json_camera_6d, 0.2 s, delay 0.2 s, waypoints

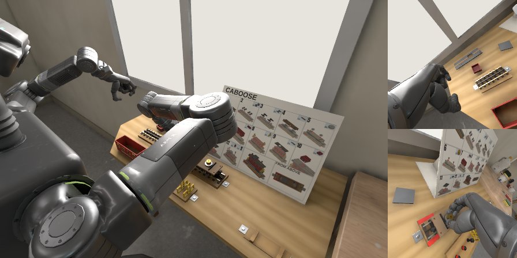R -36 74 799, 4 83 56, 99 5 -14, 11, tips 15 34 124, 24 60 125, 6 60 125, -10 43 56, -22 42 50. L -307 -137 908, 4 83 56, -65 45 -62, 23, tips 17 -20 106, 17 -74 107, 6 -44 74, -10 -40 66, -21 -39 59. Base. Camera 586, -3 -82 -56
{"right": {"position": [-0.036, 0.074, 0.799], "rotation": [0.139, -0.563, 0.815, 0.990, 0.049, -0.135], "gripper": 0.011, "thumb": [0.015, 0.034, 0.124], "index": [0.024, 0.060, 0.125], "middle": [0.006, 0.060, 0.125], "ring": [-0.010, 0.043, 0.056], "little": [-0.022, 0.042, 0.050]}, "left": {"position": [-0.307, -0.137, 0.908], "rotation": [0.763, 0.340, -0.550, -0.645, 0.450, -0.618], "gripper": 0.023, "thumb": [0.017, -0.020, 0.106], "index": [0.017, -0.074, 0.107], "middle": [0.006, -0.044, 0.074], "ring": [-0.010, -0.040, 0.066], "little": [-0.021, -0.039, 0.059]}, "base": [0.000, 0.000, 0.000]}

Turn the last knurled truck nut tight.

{"right": {"position": [-0.035, 0.074, 0.798], "rotation": [0.024, -0.561, 0.828, 0.999, -0.013, -0.037], "gripper": 0.018, "thumb": [0.015, 0.032, 0.124], "index": [0.024, 0.063, 0.125], "middle": [0.006, 0.064, 0.125], "ring": [-0.010, 0.044, 0.056], "little": [-0.022, 0.042, 0.050]}, "left": {"position": [-0.307, -0.137, 0.907], "rotation": [0.760, 0.344, -0.551, -0.649, 0.447, -0.616], "gripper": 0.024, "thumb": [0.016, -0.020, 0.107], "index": [0.017, -0.074, 0.107], "middle": [0.006, -0.044, 0.074], "ring": [-0.010, -0.040, 0.066], "little": [-0.021, -0.039, 0.059]}, "base": [0.000, -0.001, 0.000]}
